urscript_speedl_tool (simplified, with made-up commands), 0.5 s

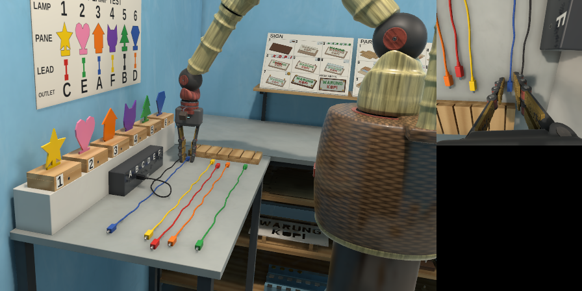R -85 451 1440, 0 100 0, -99 0 15, 22. Base. Camera 471, 2 27 96, 100 -6 0

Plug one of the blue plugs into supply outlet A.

speedl(in_tool([0.001, 0.000, 0.001, 0.00, 0.00, 0.00]), a=5)
rq_move(255)
set_base([0.000, 0.000, 0.000])
